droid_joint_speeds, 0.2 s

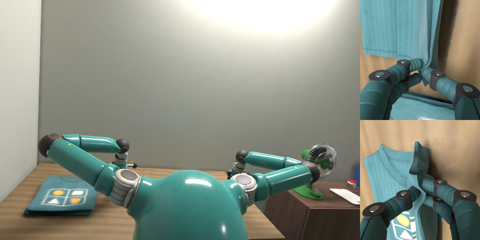R joints 130 116 -97 136 88 -71 -128, 426 -357 93, 34 -1 -94, -94 4 -34, 0, tips 0 -7 145, 12 8 146, -12 7 146. L joints 124 95 -86 134 -93 73 -116, 463 251 92, 33 -3 -94, -94 6 -33, 0, tips 0 11 145, 12 -4 147, -12 -4 146. Torso joints 356. Base. Camera -681 251 669, 96 -23 -18, -21 -97 14

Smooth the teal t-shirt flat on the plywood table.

[0.55, 0.13, -0.65, 0.18, -0.07, -0.11, 0.03, 1.00, 0.000, 0.000, 0.000, 0.000, 0.000, 0.000, 0.000, 0.000, 0.000, -0.06, 0.09, -0.02, 0.19, 0.04, 0.02, 0.07, 1.00, 0.000, 0.000, 0.000, 0.000, 0.000, 0.000, 0.000, 0.000, 0.000, 0.003, 0.000, 0.000, 0.00]
